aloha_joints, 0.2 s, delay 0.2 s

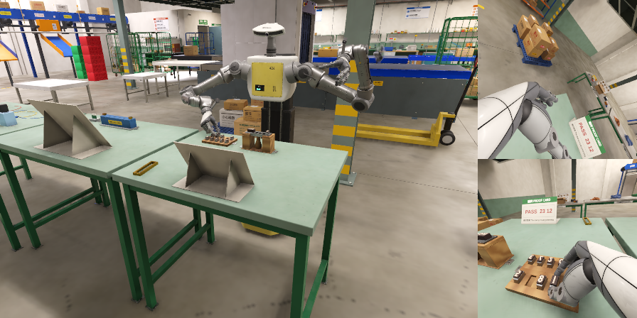R joints 30 59 -37 114 -125 43 -114, 555 -132 36, 1 63 -77, 100 -1 0, 11, tips 15 32 134, 17 70 135, 7 47 74, -11 43 65. L joints -2 63 56 126 -105 86 -65, 461 456 387, 78 -59 -21, -47 -77 42, 104, tips 9 10 133, 25 -112 135, 6 -113 135, -11 -113 131. Torso joints 705. Base. Camera 1902 718 540, -82 -43 -39, -46 89 -2
[-0.031, 1.098, 0.979, 2.198, -1.837, 1.494, -1.129, 1.00, 0.009, 0.010, 0.133, 0.025, -0.112, 0.135, 0.006, -0.113, 0.135, -0.011, -0.113, 0.131, 0.515, 1.038, -0.654, 1.993, -2.181, 0.759, -1.985, 0.10, 0.015, 0.032, 0.134, 0.017, 0.070, 0.135, 0.007, 0.047, 0.074, -0.011, 0.043, 0.065, 0.705, 0.000, 0.000, 0.000]

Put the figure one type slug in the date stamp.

[-0.031, 1.098, 0.978, 2.196, -1.837, 1.493, -1.130, 1.00, 0.009, 0.010, 0.133, 0.025, -0.112, 0.135, 0.006, -0.113, 0.135, -0.011, -0.113, 0.131, 0.672, 0.997, -0.637, 2.047, -2.163, 0.960, -1.883, 0.00, 0.016, 0.041, 0.132, 0.018, 0.061, 0.133, 0.007, 0.047, 0.070, -0.011, 0.045, 0.062, 0.705, 0.000, 0.000, 0.000]
